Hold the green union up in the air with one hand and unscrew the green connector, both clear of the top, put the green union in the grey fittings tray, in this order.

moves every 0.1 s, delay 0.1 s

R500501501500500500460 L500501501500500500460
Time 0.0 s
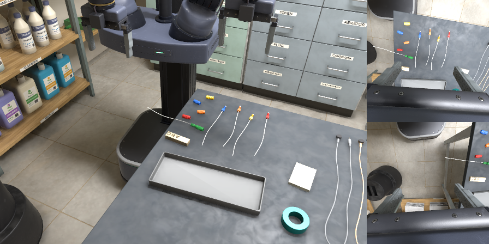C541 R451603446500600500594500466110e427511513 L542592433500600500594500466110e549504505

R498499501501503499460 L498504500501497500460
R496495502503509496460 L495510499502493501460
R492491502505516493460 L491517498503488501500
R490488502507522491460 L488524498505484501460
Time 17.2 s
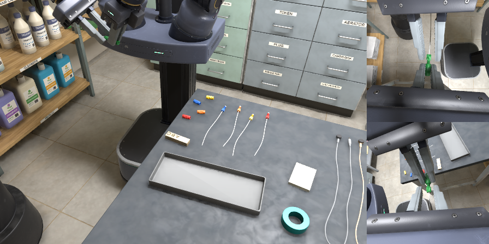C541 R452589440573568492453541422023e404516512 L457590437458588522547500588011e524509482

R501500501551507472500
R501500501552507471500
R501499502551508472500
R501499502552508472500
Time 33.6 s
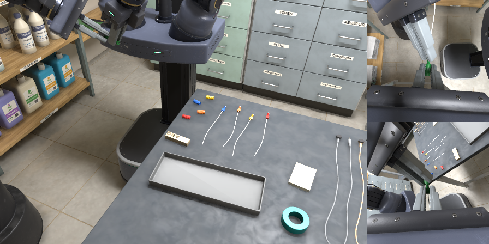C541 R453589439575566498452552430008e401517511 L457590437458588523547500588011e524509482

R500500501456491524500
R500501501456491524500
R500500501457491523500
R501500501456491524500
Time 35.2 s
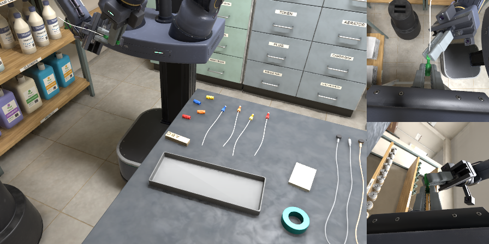C541 R452588439554464424544435562008e388540496 L457590437458588522547500588011e524509482

R501501501457493525500
R501501501456493524500
R501502501456492524500e504515489
R501501501457493524500e501510494
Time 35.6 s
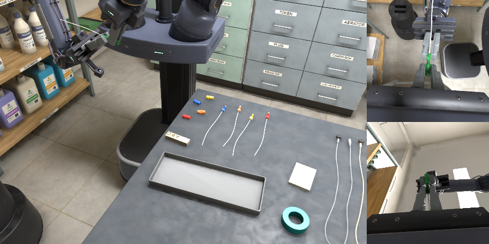C541 R452588439577448462546503589008e390548490 L457590437458588522547500588011e524509482

R501501501457493524500
R501502502456493524500e515496494
R501502501456493524500
R501501501456493524500
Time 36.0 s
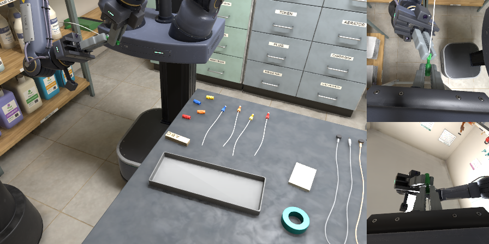C541 R453588439594467501523569569008e395547488 L457590437458588522547500588011e524509482

R501501501456493524500
R501501501456493524500
R501502501456493524500
R501502501456493523500
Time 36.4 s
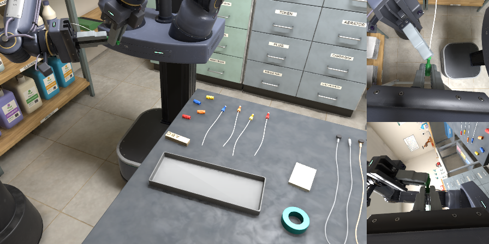C541 R453588439597509521488598513008e401538490 L457590437458588522547500588011e524509482

R500501501456492524500
R500501501457492523500
R500501501456492523500
R499501501455492524500
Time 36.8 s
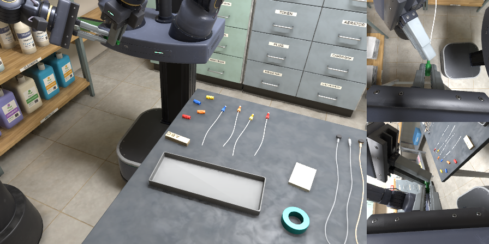C541 R452589439584552512459577450008e408522502 L457590437458588522547500588011e524509482

R499501502455492524500
R499501502458492522500
R498500501461493521500
R499500501467494517500
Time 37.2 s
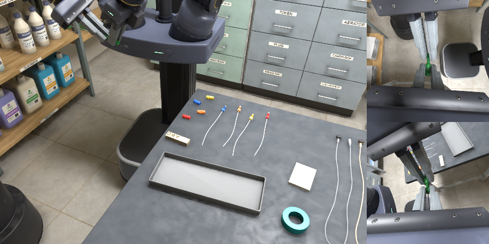C541 R452589439562575479451517414008e411508521 L457590437458588523547499588011e524509482

R499500502476495512500
R499500502487497507500
hold
hold
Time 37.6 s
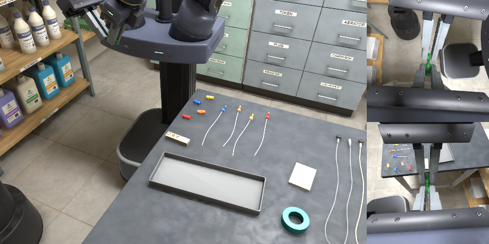C541 R451589439554576464455490411008e411505528 L457590437458588523547500588011e524509482

hold
R500500501501500499515
hold
hold
hold
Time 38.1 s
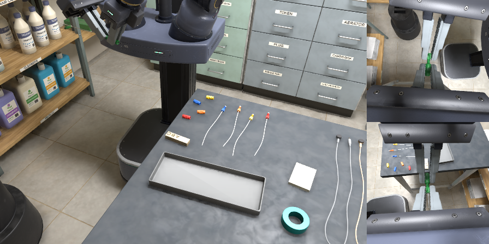C541 R451589440554576464455490411022e411505528 L457590437458588522547500588011e524509482

hold
R501501501
R502501501506501496500
R503501500516503490500
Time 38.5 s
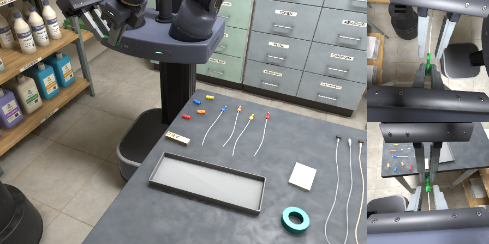C541 R452589440556576467454495411023e411506527 L457590437458588522547500588011e524509482

R503502499528505484500
R502502500539507479500
R501501501546508475500
R500500501549509473500
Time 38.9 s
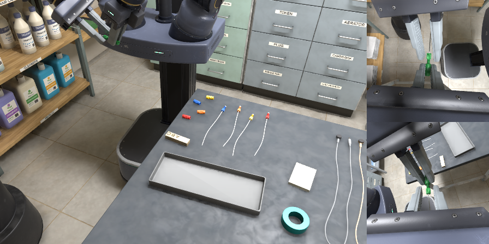C541 R452589439575566498453551428023e411515510 L457590437458588522547500588011e524509482

R500500501551509472500
R501500502552509471500
R501500502550509472500
R500500501551509472500
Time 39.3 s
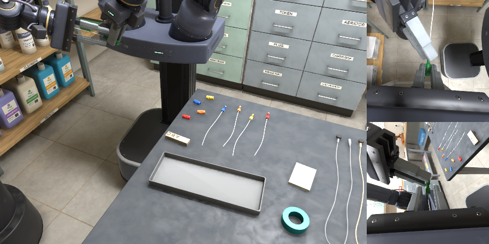C541 R452589439595523522478597492023e404533493 L457590437458588522547500588011e524509482

R500500501551509472500
R500500501552510471500e471533492
R500499501552510472500
R500499501552509471500
